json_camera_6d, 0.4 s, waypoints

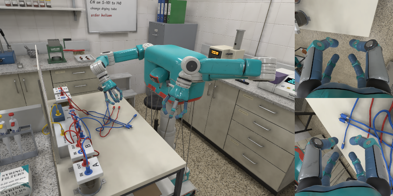R -178 15 1102, 46 87 19, -42 3 91, 35, tips 0 -24 123, 24 0 123, 0 24 123, -24 0 123. L 102 67 793, -30 91 27, 24 -21 95, 34, tips 0 24 123, 23 0 123, 0 -24 123, -23 0 123. Base. Camera 649, 4 -90 -44
{"right": {"position": [-0.178, 0.015, 1.102], "rotation": [-0.782, 0.496, -0.377, -0.421, 0.026, 0.907], "gripper": 0.035, "thumb": [0.000, -0.024, 0.123], "index": [0.024, 0.000, 0.123], "middle": [0.000, 0.024, 0.123], "ring": [-0.024, 0.000, 0.123]}, "left": {"position": [0.102, 0.067, 0.793], "rotation": [-0.924, -0.350, 0.156, 0.238, -0.206, 0.949], "gripper": 0.034, "thumb": [0.000, 0.024, 0.123], "index": [0.023, 0.000, 0.123], "middle": [0.000, -0.024, 0.123], "ring": [-0.023, 0.000, 0.123]}, "base": [0.000, 0.000, 0.000]}

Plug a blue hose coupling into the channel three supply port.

{"right": {"position": [-0.127, 0.090, 1.097], "rotation": [-0.750, 0.606, -0.265, -0.316, 0.025, 0.949], "gripper": 0.035, "thumb": [0.000, -0.024, 0.123], "index": [0.024, 0.000, 0.123], "middle": [0.000, 0.024, 0.124], "ring": [-0.024, 0.000, 0.123]}, "left": {"position": [0.102, 0.067, 0.793], "rotation": [-0.924, -0.351, 0.155, 0.238, -0.207, 0.949], "gripper": 0.034, "thumb": [0.000, 0.024, 0.123], "index": [0.023, 0.000, 0.123], "middle": [0.000, -0.024, 0.123], "ring": [-0.024, 0.000, 0.123]}, "base": [0.000, 0.000, 0.000]}
